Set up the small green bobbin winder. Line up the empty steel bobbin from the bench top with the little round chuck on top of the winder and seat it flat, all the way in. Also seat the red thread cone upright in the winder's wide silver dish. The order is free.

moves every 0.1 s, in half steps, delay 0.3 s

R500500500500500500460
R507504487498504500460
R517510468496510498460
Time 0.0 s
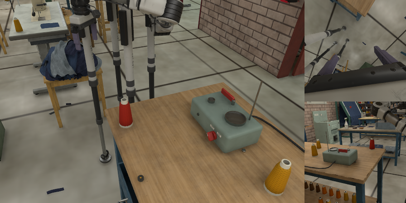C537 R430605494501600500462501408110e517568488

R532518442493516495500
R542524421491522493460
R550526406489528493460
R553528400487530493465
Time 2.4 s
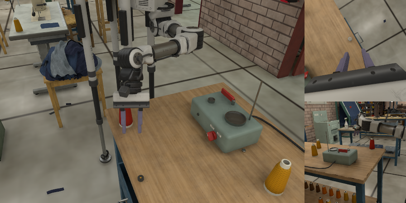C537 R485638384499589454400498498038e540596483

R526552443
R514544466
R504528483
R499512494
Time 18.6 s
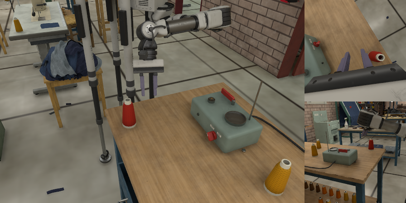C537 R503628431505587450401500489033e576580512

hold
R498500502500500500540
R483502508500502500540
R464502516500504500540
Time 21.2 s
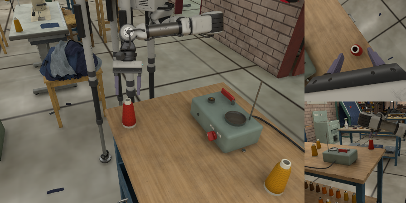C537 R476639440500587450400500500072e562584498

R499532488
R501516494
hold
hold
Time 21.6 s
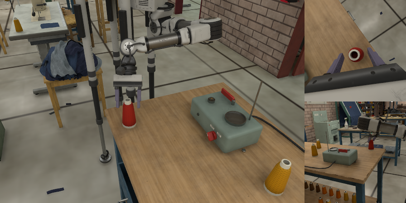C537 R476649436500587450400500500072e562589495

hold
R500498500500502500460
R500498500500502500460
R500500500500500500460
hold
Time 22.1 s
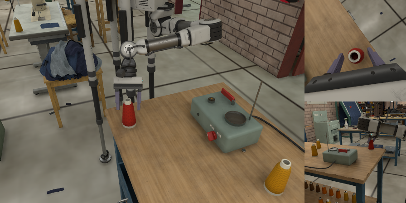C537 R476649436500587450400500501072e562589495

R500500498500500500460
R500500500500500500460
R500500500500500500490
R500500500500500500490
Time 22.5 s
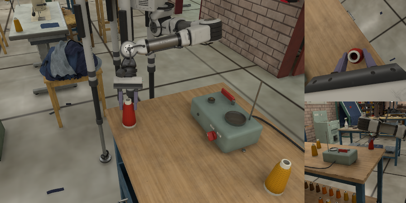C537 R476649436500587450400500501043e562589495

R500500500500500500490
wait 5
R500480500
R504458500
R520438496500496500500e510476515
R539428492500492500500e521474524
R567432487500488500500
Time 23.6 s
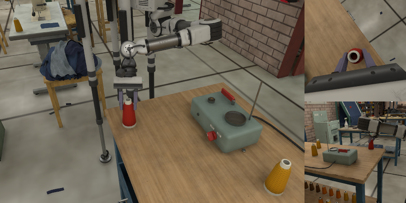C537 R476647436499586450400500501043e562587496

R589444484500488500500
R605460482500486500500
R610470480500486500500
R612474478500486498500
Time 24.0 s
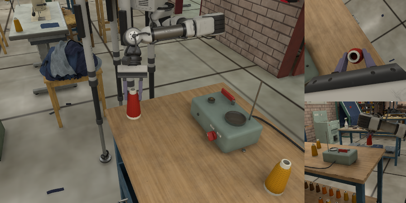C537 R486633434503587450400500495043e569582503

R612478479500486498500e543504547
R612478479500486500500
R612480479500486500500
R612478479500484500500
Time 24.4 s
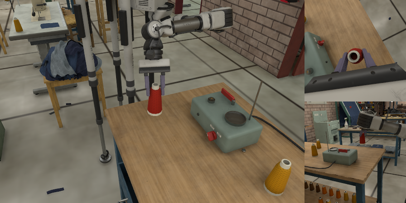C537 R509627430507587451401500485043e578581514

R612478479500484498500
R612478479500486498500
R613478481500486500500
R613478481500486500500e517508524
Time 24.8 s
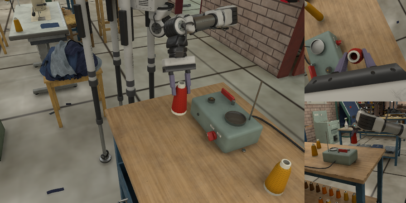C537 R532623425512587452403500475043e585582522

R613478481500486500500
R610482480500488498500
R604488480498490498500
R587504484
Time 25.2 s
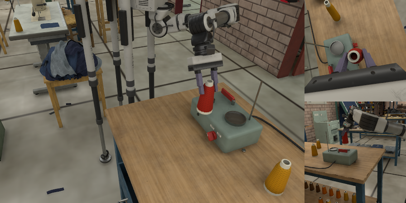C537 R555618421517587453406500466043e588583527

R567520489500498500500
R540530494
R516528496
R502518500
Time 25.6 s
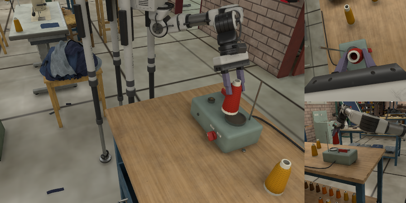C537 R575617417520587454408500461043e590585529

hold
hold
hold
hold
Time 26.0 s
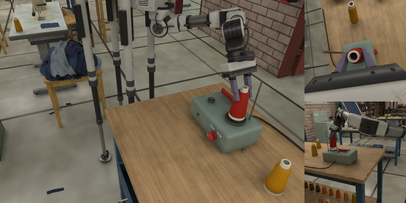C537 R578622416520587454408500460043e591587530

R500504500
R500508500
R500512500
R498512500
R500512500
R500510500
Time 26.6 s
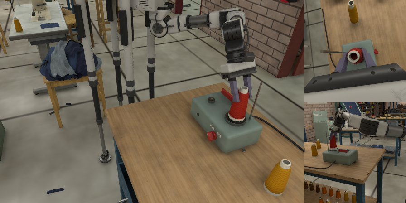C537 R578623417520587454408500460043e591587530

R500510500
R500512500
R500512500
R500500500
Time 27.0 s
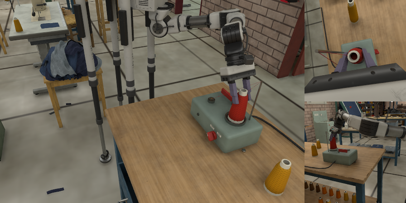C537 R578626417520587454408500460043e591588530

hold
hold
hold
hold
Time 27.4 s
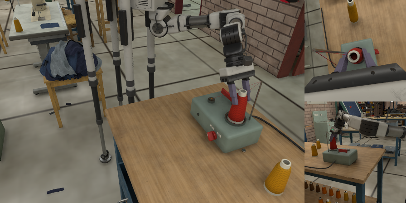C537 R578626417520587454408500460043e591588530

hold
R500500500500500500511
hold
hold
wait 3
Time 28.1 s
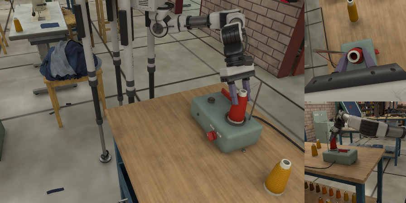C537 R578626417520587454408500460043e591588530

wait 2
R499484506
R493466513
R489444523
R485430530
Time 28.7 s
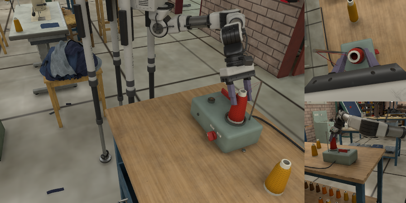C537 R578626417520587454408500460054e591588530

R486422534
R485424532
R489436525
R492454519
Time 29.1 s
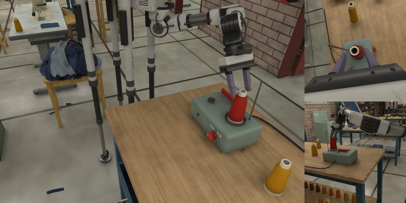C537 R576614422520587454408500460054e591581534

R495476511
R498492504
hold
hold
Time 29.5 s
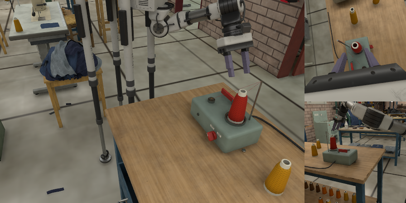C537 R574602427520587454408500460054e590576537

hold
hold
hold
hold
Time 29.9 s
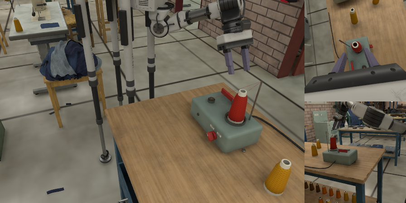C537 R574601427520587454408500460054e590575537

hold
hold
hold
hold
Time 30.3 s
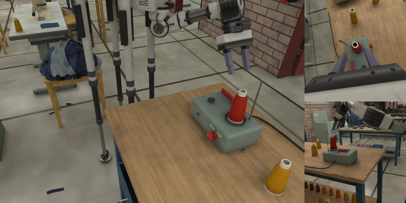C537 R573602427520587454408500460054e590576536

done
